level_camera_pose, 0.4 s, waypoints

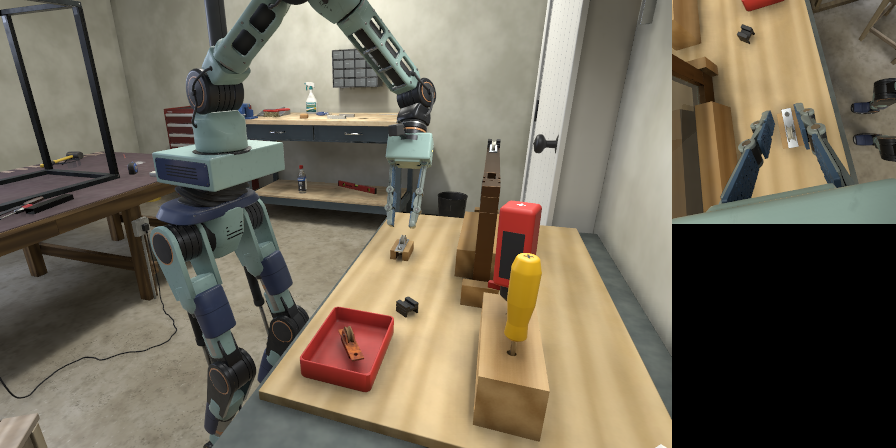R 135 290 815, -16 86 -48, -95 0 32, 34. Camera 398, -1 35 94, 100 3 0
R534573454484586452405500532034

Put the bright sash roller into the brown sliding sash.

R536576459483586453406500534034
